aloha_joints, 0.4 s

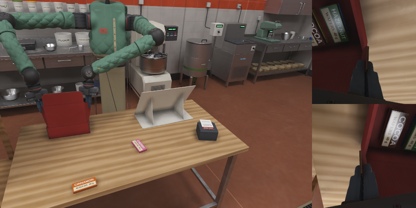R joints 98 52 -124 90 95 -49 3, 866 -392 188, 19 14 -97, -55 83 1, 2. L joints 90 13 -112 88 77 -60 66, 824 -128 188, 23 -7 -97, 26 97 -1, 2. Torso joints 850. Base. Camera 1998 68 841, -86 18 -48, 17 98 6
[1.576, 0.220, -1.962, 1.529, 1.350, -1.054, 1.154, 0.02, 1.705, 0.899, -2.156, 1.572, 1.651, -0.850, 0.049, 0.02, 0.850, 0.000, 0.000, 0.000]

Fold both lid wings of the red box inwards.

[1.579, 0.173, -1.971, 1.528, 1.281, -1.128, 1.488, 0.00, 1.712, 0.911, -2.164, 1.653, 1.469, -0.824, 0.480, 0.00, 0.847, 0.000, 0.000, 0.000]
